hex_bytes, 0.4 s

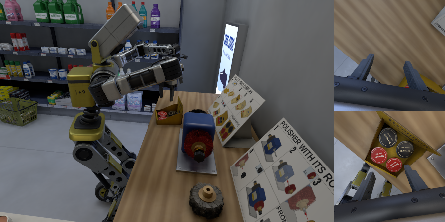R 15 449 1092, 1 100 1, 79 0 -62, 64. L 95 408 1314, 19 98 11, 42 2 -91, 65. Base. Camera 600, 2 44 90, 100 -4 0

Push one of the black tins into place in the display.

7FF7F47E580B7EF7FF6B480080080080080080067D800800800
